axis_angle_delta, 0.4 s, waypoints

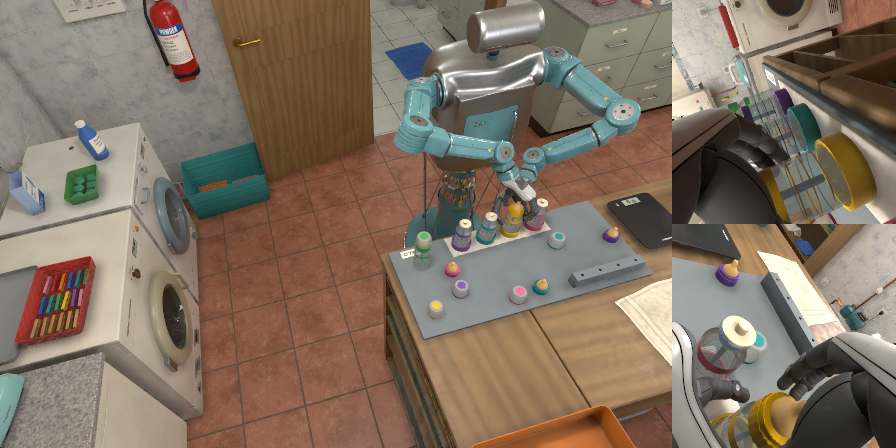R 463 -55 991, -1 0 -100, 86 51 -1, 64, tips 15 7 124, 21 87 126, 4 86 125. L 464 -57 938, 87 -16 -47, 18 98 0, 62, tips 15 -8 124, 21 -85 125, 4 -85 125. Base. Camera 1231 -758 2063, -64 9 -76, 24 97 -9

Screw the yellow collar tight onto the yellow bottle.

right position: 0.0 -0.1 0.1; rotation: -0.08 0.25 -0.96 0.1; gripper: 3.9; thumb: 0.1 2.2 -0.2; index: 0.0 -1.4 -0.1; middle: 0.1 -0.9 0.0
left position: -0.6 0.0 -0.4; rotation: 0.16 0.68 0.72 0.7; gripper: 5.8; thumb: 0.0 -0.2 0.0; index: 0.0 0.2 0.0; middle: 0.0 0.2 -0.1
base: 0.0 0.0 0.0
